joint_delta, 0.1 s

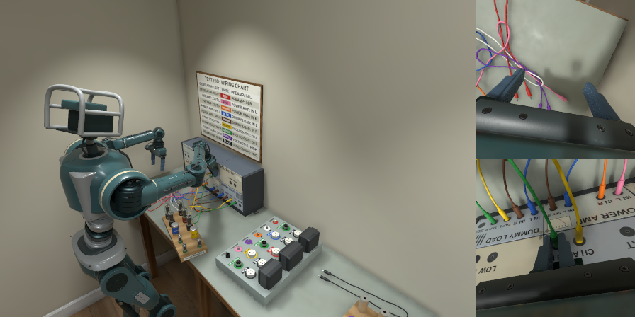R joints 79 -5 -79 49 55 -80 58, 624 39 975, 38 -3 -92, 6 100 -1, 11. L joints 58 56 -53 82 76 -108 22, 458 394 960, -20 -1 -98, -2 100 0, 98. Torso joints 445. Base. Camera -244 -1115 1779, 60 66 -44, 73 -68 -2

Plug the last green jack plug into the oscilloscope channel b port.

R494520496551479499533490 L499501501502501500501500 B501500500
